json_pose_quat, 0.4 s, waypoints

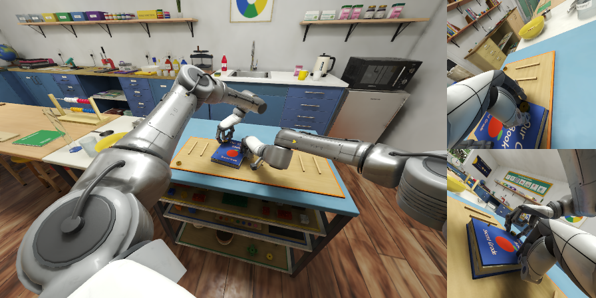R 632 348 41, 23 50 -83, 35 76 55, 0, tips 22 48 87, 18 54 135, 6 47 81, -11 36 72. L 657 469 51, 0 0 -100, 90 -44 0, 29, tips 15 -28 135, 25 -74 136, 7 -74 135, -11 -44 71. Base. Camera 122 55 489, 63 50 -59, 62 -78 0
{"right": {"position": [0.632, 0.348, 0.041], "rotation": [0.061, 0.205, 0.935, 0.283], "gripper": 0.000, "thumb": [0.022, 0.048, 0.087], "index": [0.018, 0.054, 0.135], "middle": [0.006, 0.047, 0.081], "ring": [-0.011, 0.036, 0.072]}, "left": {"position": [0.657, 0.469, 0.051], "rotation": [0.000, 0.850, 0.527, 0.000], "gripper": 0.029, "thumb": [0.015, -0.028, 0.135], "index": [0.025, -0.074, 0.136], "middle": [0.007, -0.074, 0.135], "ring": [-0.011, -0.044, 0.071]}, "base": [0.000, 0.000, 0.000]}

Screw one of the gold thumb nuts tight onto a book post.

{"right": {"position": [0.632, 0.348, 0.031], "rotation": [0.060, 0.205, 0.936, 0.278], "thumb": [0.023, 0.048, 0.086], "index": [0.019, 0.051, 0.134]}, "left": {"position": [0.660, 0.470, 0.048], "rotation": [0.000, 0.861, 0.508, -0.001], "gripper": 0.018, "thumb": [0.016, -0.034, 0.135], "index": [0.025, -0.069, 0.136], "middle": [0.007, -0.068, 0.135]}}
